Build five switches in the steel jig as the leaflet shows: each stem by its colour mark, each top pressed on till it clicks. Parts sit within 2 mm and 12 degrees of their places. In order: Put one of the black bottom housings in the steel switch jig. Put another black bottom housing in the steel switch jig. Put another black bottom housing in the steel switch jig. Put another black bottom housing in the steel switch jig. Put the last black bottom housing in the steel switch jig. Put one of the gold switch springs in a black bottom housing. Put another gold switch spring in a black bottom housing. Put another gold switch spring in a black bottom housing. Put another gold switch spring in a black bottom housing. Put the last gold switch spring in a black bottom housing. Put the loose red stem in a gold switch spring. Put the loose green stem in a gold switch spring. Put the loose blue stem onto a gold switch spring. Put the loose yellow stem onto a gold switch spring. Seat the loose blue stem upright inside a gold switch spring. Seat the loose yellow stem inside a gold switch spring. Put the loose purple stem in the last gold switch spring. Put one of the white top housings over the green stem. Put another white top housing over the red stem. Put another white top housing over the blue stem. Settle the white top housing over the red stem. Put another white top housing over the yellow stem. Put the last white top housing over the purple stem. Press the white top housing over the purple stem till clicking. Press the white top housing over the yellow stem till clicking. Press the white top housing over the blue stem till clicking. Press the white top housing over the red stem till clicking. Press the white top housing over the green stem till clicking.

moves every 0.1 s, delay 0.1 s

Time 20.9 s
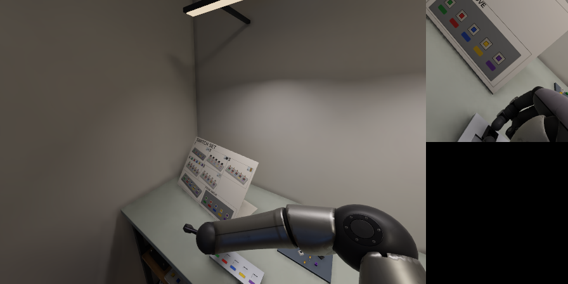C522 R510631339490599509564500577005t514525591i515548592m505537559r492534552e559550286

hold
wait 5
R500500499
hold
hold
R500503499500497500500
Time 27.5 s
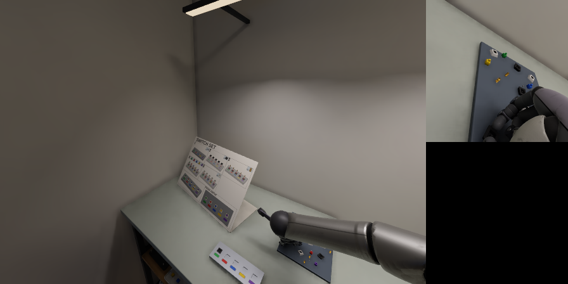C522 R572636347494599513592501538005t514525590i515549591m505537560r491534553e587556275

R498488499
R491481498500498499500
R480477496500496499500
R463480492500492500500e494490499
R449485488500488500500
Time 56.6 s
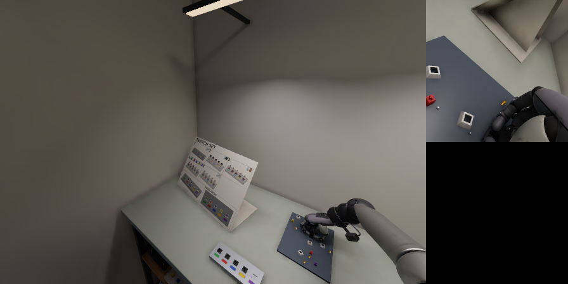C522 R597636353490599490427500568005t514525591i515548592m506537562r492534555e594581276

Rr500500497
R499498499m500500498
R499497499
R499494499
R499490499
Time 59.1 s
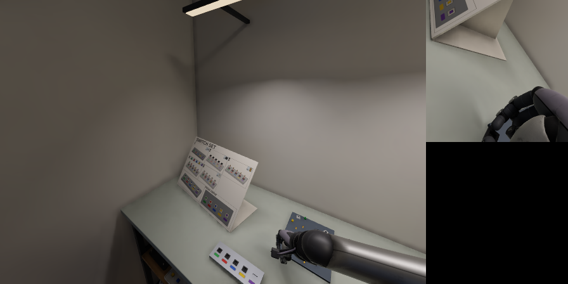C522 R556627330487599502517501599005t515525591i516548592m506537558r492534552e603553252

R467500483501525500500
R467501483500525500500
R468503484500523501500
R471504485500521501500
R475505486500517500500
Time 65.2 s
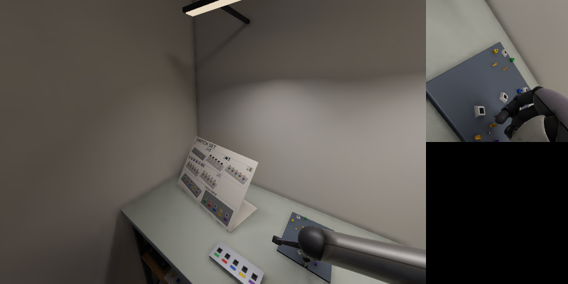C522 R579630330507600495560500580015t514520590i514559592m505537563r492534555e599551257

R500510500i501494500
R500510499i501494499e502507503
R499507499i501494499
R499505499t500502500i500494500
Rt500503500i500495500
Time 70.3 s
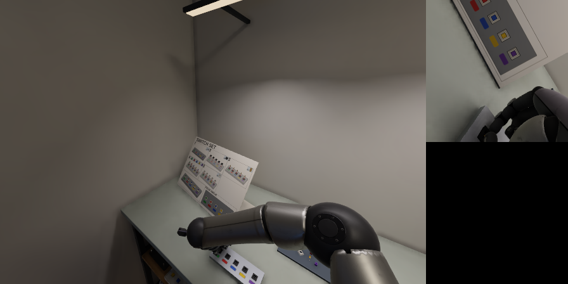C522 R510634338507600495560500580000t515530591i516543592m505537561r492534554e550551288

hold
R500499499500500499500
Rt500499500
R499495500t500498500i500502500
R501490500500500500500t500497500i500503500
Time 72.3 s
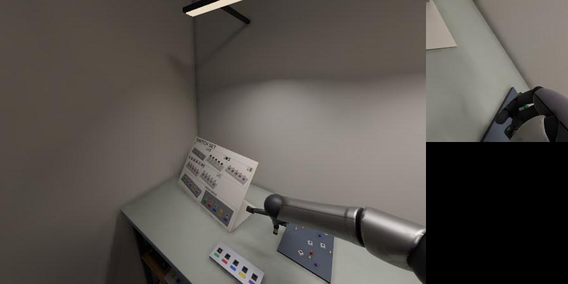C522 R568627355507600494559500580015t514520591i514558591m505537562r492534555e583553277

R547505512
R533506509501500500500
R520507505
R509505503
hold
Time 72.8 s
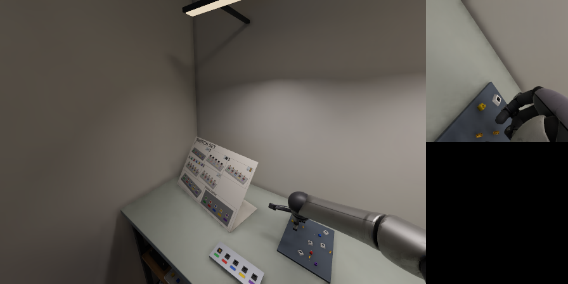C522 R586630361507600495559500580015t514520591i514558591m505537562r492534555e587558275

hold
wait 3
R498498499
R497498499
hold
hold
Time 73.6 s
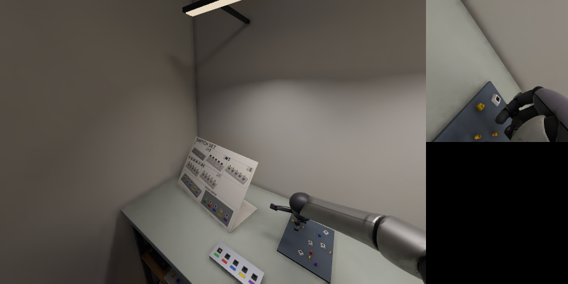C522 R587631361507600495560500580015t514520591i514558591m505537562r492534555e587558276

hold
R500503499t500505499i500496500
R500508500i500495500e502507501
R500511500t501505500
R500510500i501495500
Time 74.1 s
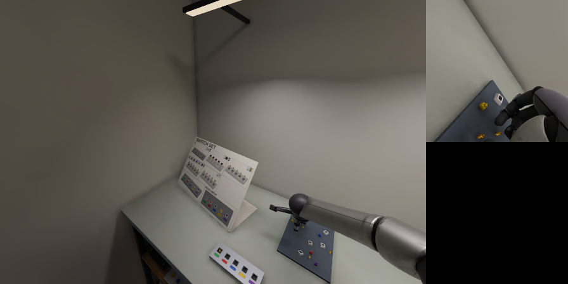C522 R587632361507600495559500580010t514524590i514555592m505537562r492534555e587559276

R499507499i501495500
R499504499t500501500i501495500
Rt500502500i501495500
Rt500503500i500495500
Rt500503500i500495500
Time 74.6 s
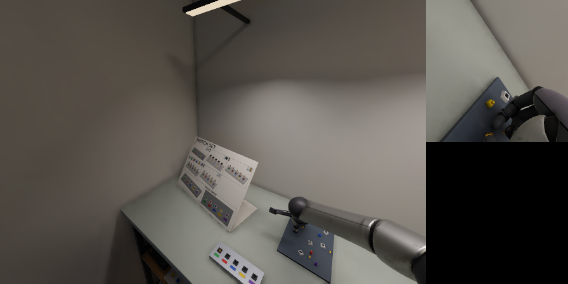C522 R587635361507600495560500580003t515527591i516548592m505537562r492534555e587561277

Rt500504500i500495500
Rt500504500
Rt500504499
Rt500500499
Ri500498499
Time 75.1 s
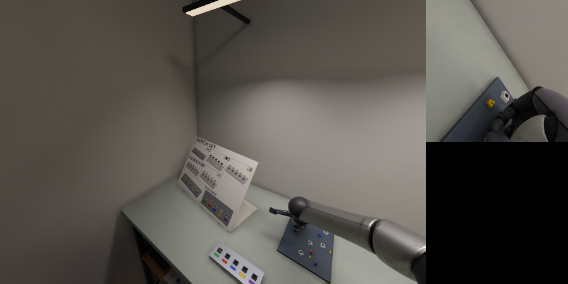C522 R587635361507600495559500580000t515531591i516544592m505537562r492534555e587561277

R499498499m500500499r500500499
R499497499t500501500
R499494499
R499490499
R495485498
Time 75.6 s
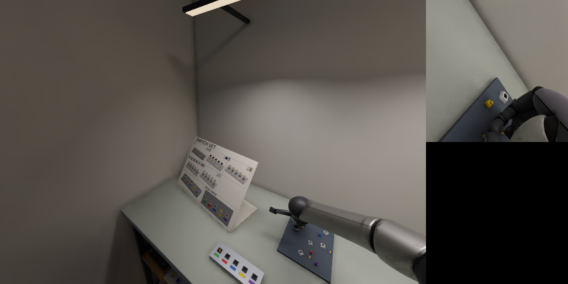C522 R587634361507600495559500580000t515530591i516543592m505537561r492534554e587560276

R487482495
R474483490t500501499
R459486484
R448491480e491485500
R442495477e488486502
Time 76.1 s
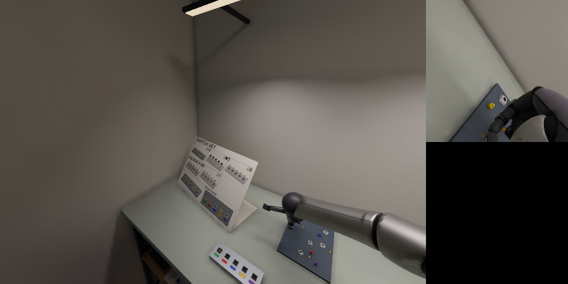C522 R577628357507600495559500580000t515530590i516543592m505537561r492534554e586555275

R440497477e484488505
R439498477e480488508
R438499476e477489509
R438499476e474490511
R439500476
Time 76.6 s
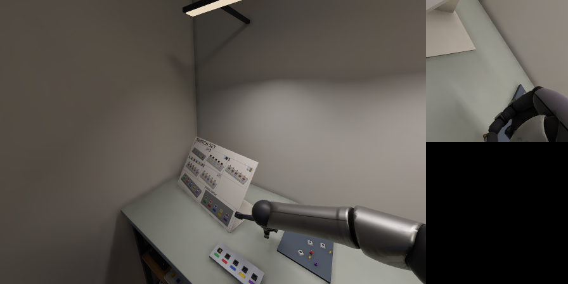C522 R552627347507600495560500580000t515530590i516543592m505537561r492534554e579550277

R439499476
R439500476
R440501477e465497512
R447504479
R456507483
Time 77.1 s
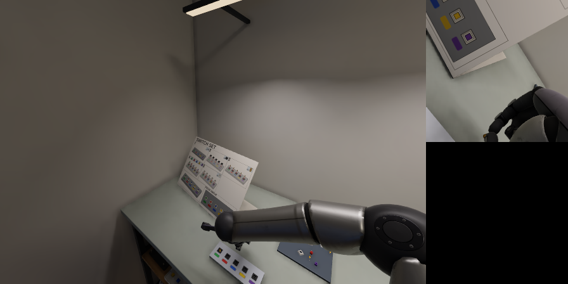C522 R526627337507600495560499580000t515530590i516543592m505537561r492534554e565546282

R470509488
R483511493
R493509497
R498506499
hold
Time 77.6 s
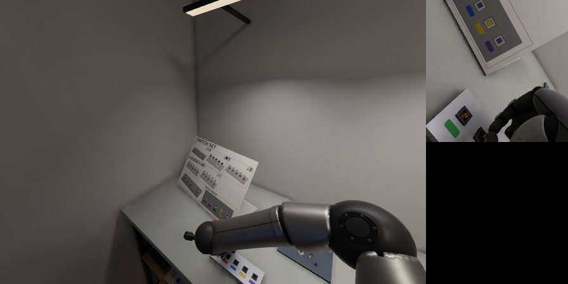C522 R516631333507600495560500580000t515530590i516543592m505537561r492534554e556547285

hold
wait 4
R501500500
hold
hold
R499499499
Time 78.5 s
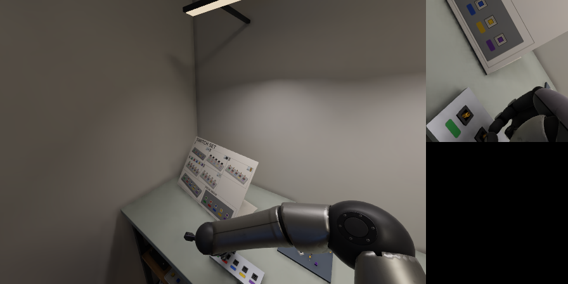C522 R516632333507600495560500580000t515530590i516543592m505537561r492534554e556547285

R499499499
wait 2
R500499499
R501500499
R501501499
R501502500
R500503500
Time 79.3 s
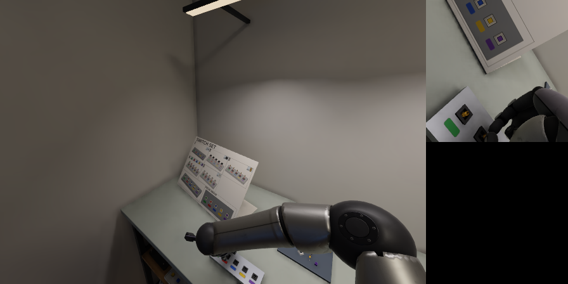C522 R517632333507600495560500580000t515530590i516543592m505537561r492534554e556547285

R500503500
hold
R499502499
R499501499
hold
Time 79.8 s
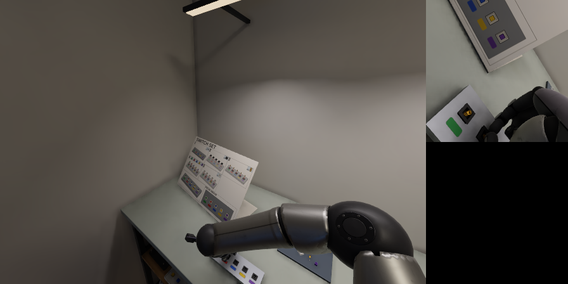C522 R517633333507600495560500580000t515530590i516543592m505537561r492534554e556548286

hold
hold
hold
R500499500499500499500
R499498500t500501500i500499500
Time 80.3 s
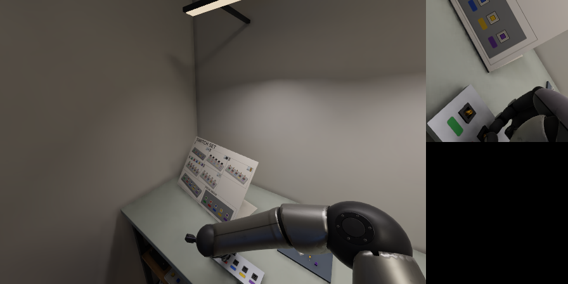C522 R517634333507600495559500580000t515530590i516543592m505537561r492534554e556548286

R499494499t500499500i500501500
R501490500501500501500t500497500i500503500
R509486502t500495500i499504500e514496495
R520485506t499489500i498514500m500500501
R535487512t499491501i498513500r500500501
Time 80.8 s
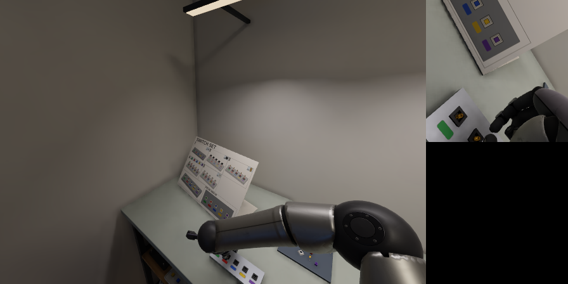C522 R518631333507600495559500580000t515528590i516545592m505537561r492534554e557547285

R547490517t500495500
R556494520t500499500e536502487
R560497521e537506487
R561499522e535508487
R561499521e531509487
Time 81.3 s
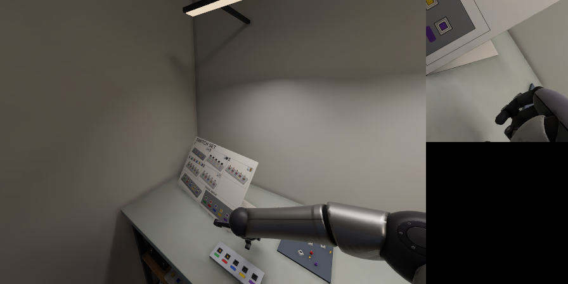C522 R540627342506600495559500580015t514520591i514558592m505537562r492534555e571547280

R561499521500500499500e528510488
R561499521e526511489
R561499522e523513491
R561500522
R561500522
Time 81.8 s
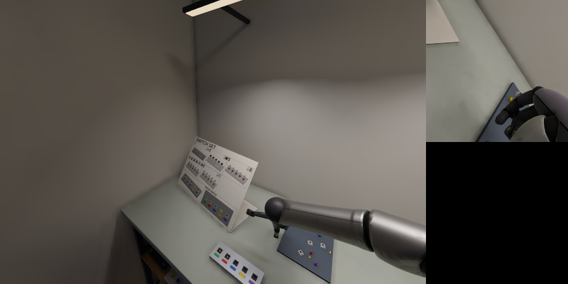C522 R567627352507600494559500580015t514520591i514558592m505537562r492534555e583551275

R560500521
R555502519
R548504516
R534507512
R521507507
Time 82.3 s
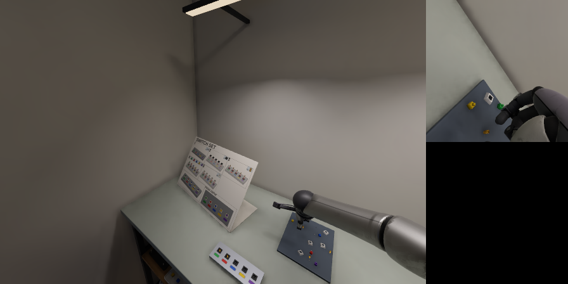C522 R591629361507600494559501580015t514520591i514558592m505537562r492534555e588557274

R509505503
hold
hold
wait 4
R498499500
hold
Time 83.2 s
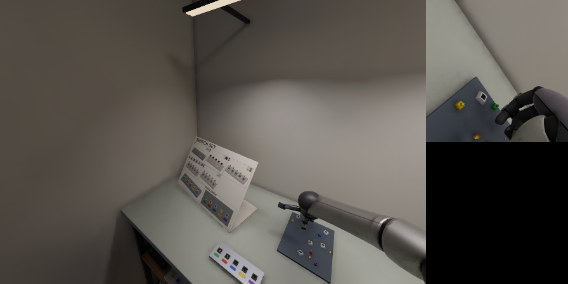C522 R595631363507600495559500580015t514520591i514558592m505537562r492534555e589560275

hold
hold
hold
R499503499t501505500i501494500e503505499
R499507499
R500510499i501494500
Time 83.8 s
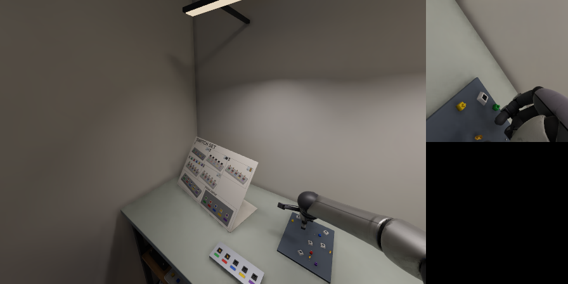C522 R595631363507600495559500580012t514522591i514556592m505537562r492534555e589560276

R499509500i501494500
R499507499t500501500i501494500
R499504499t500502500i501494500
Rt499503500i500494499
Rt500503500i500495499
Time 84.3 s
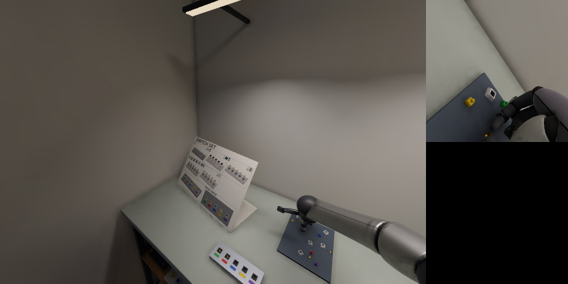C522 R595635363507600495559500580003t515526591i516547592m505537562r492534555e589563276

Rt500504500i500496499
Rt500504500
Rt500505500
Rt500500499
Rt500500499r500500499
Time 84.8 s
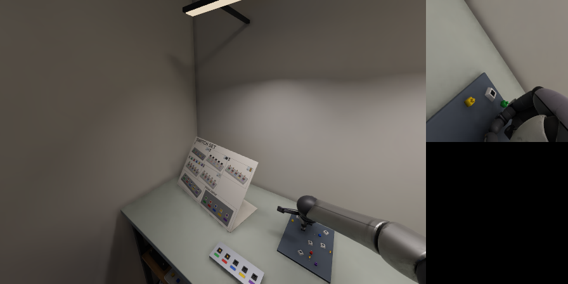C522 R595635363507600495559500580000t514531591i516543592m505537562r492534555e589563276

Rm500500499
Ri500498499
R499497499t500501500
R499493499
R499489499
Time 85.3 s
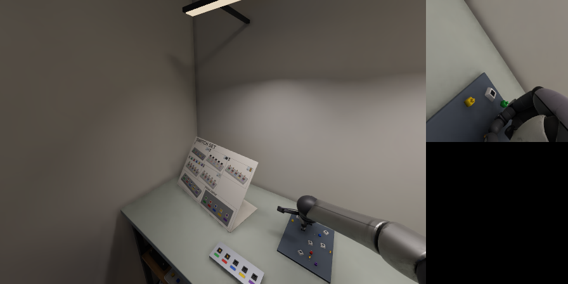C522 R595635363507600495559500580000t514530591i516542592m505536561r492534554e589563276

R494485497
R486483493
R472483487
R458486481
R447491476e496482494
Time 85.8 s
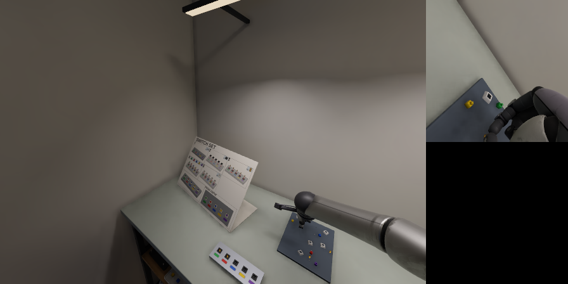C522 R589629360507600495559500580000t514530591i516542592m505536561r492534554e589558274

R441495473e493484497
R439497471
R439498471
R438499471
R438499471e480488508
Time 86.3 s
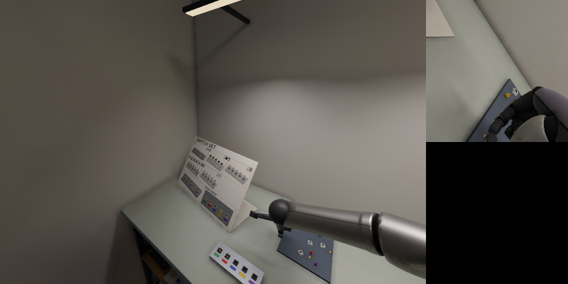C522 R564627348507600495559500580000t514530591i516542592m505536561r492534554e585551273

R439500471
R439500472
R439500472
R440501472e467493513
R445503474e469497513
